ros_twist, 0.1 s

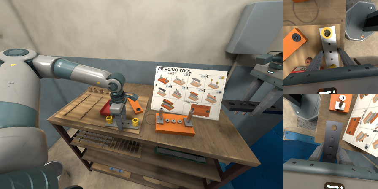R 590 -280 197, 0 0 -100, 97 25 0, 56. L 437 272 23, 0 0 -100, -97 -26 0, 65. Base. Head 22 33. Camera 139 34 462, 77 31 -55, 37 -93 0

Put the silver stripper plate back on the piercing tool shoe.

right_twist: {linear: {x: 0.000, y: 0.000, z: 0.000}, angular: {x: 0.00, y: 0.00, z: 0.00}}
right_gripper: {position: 0.046}
left_twist: {linear: {x: 0.000, y: 0.007, z: -0.001}, angular: {x: 0.04, y: 0.02, z: -0.01}}
left_gripper: {position: 0.046}
cmd_vel: {linear: {x: 0.000, y: 0.000}, angular: {z: 0.00}}
head: {pan: 0.00, tilt: 0.00}
